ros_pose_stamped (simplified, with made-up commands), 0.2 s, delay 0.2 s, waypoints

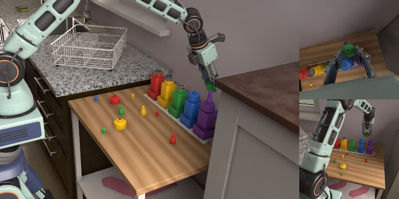R 722 -164 196, 46 0 -89, -1 -100 0, 47. Base. Camera -85 -1015 700, 47 75 -46, 86 -51 5
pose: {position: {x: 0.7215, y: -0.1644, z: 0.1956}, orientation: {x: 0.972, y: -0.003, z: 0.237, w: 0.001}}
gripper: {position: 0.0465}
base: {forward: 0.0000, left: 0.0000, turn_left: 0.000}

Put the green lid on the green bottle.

pose: {position: {x: 0.6827, y: -0.0777, z: 0.2008}, orientation: {x: 0.972, y: -0.006, z: 0.233, w: -0.002}}
gripper: {position: 0.0448}
base: {forward: -0.0005, left: 0.0000, turn_left: 0.000}
